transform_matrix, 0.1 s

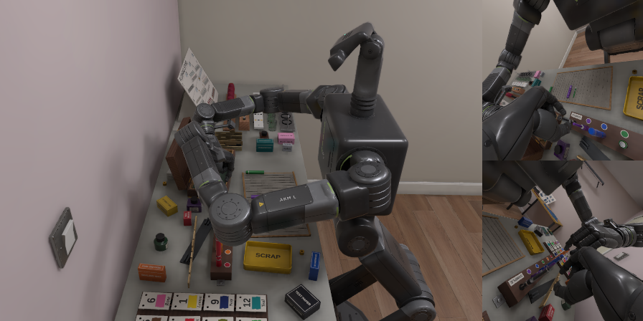R 413 -132 162, 3 47 -88, -40 81 42, 10, tips 15 29 124, 16 65 125, 6 43 74, -10 41 66, -21 39 59. L 378 -52 199, -1 0 -100, 69 72 0, 7, tips 15 -31 124, 15 -62 126, 6 -44 74, -10 -40 66, -21 -39 60. Base. Camera 310 999 980, 1 -83 -56, -100 -2 2
right matrix: -0.916 -0.400 0.032 0.413 -0.339 0.814 0.472 -0.132 -0.215 0.422 -0.881 0.162; gripper: 0.010; thumb: 0.015 0.029 0.124; index: 0.016 0.065 0.125; middle: 0.006 0.043 0.074; ring: -0.010 0.041 0.066; little: -0.021 0.039 0.059
left matrix: -0.725 0.689 -0.006 0.378 0.689 0.725 0.002 -0.052 0.005 -0.003 -1.000 0.199; gripper: 0.007; thumb: 0.015 -0.031 0.124; index: 0.015 -0.062 0.126; middle: 0.006 -0.044 0.074; ring: -0.010 -0.040 0.066; little: -0.021 -0.039 0.060
base: 0.000 0.000 0.000

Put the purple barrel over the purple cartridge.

right matrix: -0.953 -0.295 -0.072 0.444 -0.297 0.855 0.424 -0.139 -0.064 0.425 -0.903 0.170; gripper: 0.006; thumb: 0.015 0.028 0.124; index: 0.016 0.066 0.125; middle: 0.006 0.043 0.075; ring: -0.010 0.041 0.067; little: -0.021 0.039 0.060
left matrix: -0.861 0.508 -0.026 0.347 0.508 0.861 0.005 -0.093 0.025 -0.009 -1.000 0.208; ring: -0.009 -0.041 0.066
